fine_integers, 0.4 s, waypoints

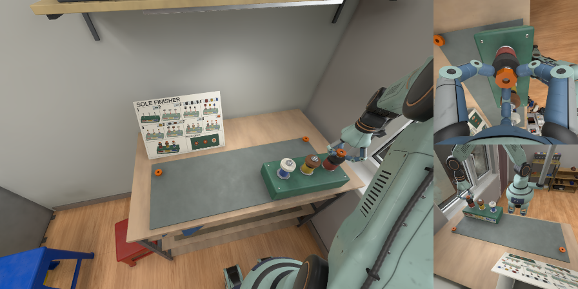R 347 -383 986, 0 0 -100, -79 62 0, 40, tips 0 -29 133, 25 13 132, -23 15 132. Base. Camera 47 194 1534, 63 -13 -76, -21 -98 0
34731,-38324,98645,-13725,28236,46,4039,0,-2915,13253,2466,1324,13167,-2328,1454,13160,0,0,0

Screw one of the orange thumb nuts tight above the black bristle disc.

34741,-38308,98654,-15058,27546,47,4404,0,-3012,13288,2618,1511,13241,-2528,1454,13260,-74,-33,0
